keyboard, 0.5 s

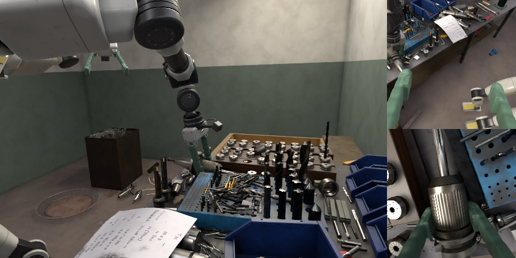R 27 339 844, 19 98 7, -46 15 -87, 50. L -323 -2 991, 25 63 -74, -94 -3 -34, 124. Camera 1169, -1 23 97, 100 3 0

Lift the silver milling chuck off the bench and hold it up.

R> a2 r42 k1 e1 l6 x10 L> d34 s7 k2 q8 j3 x30
